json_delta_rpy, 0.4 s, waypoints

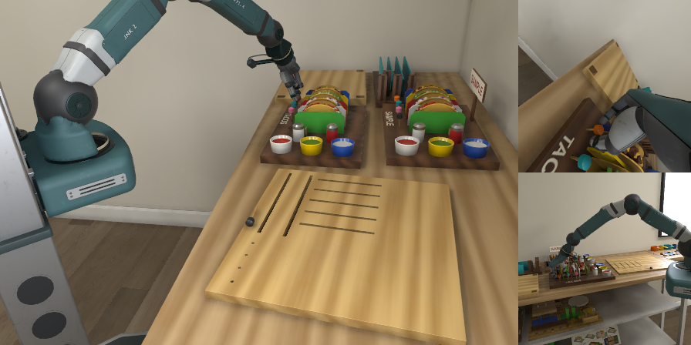R 741 151 66, 11 -29 -95, 79 60 -9, 15, tips 15 25 125, 16 66 126, 6 43 73. Base. Camera -62 -893 495, 47 75 -46, 83 -55 -6

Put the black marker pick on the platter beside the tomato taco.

{"arm": {"position": {"x": 0.1, "y": 0.1, "z": 3.3}, "thumb": {"thumb_x": 0.6, "thumb_y": 1.0, "thumb_z": 0.0}, "index": {"index_x": -1.1, "index_y": 1.8, "index_z": -0.9}, "middle": {"middle_x": 0.0, "middle_y": 1.0, "middle_z": 1.0}}}
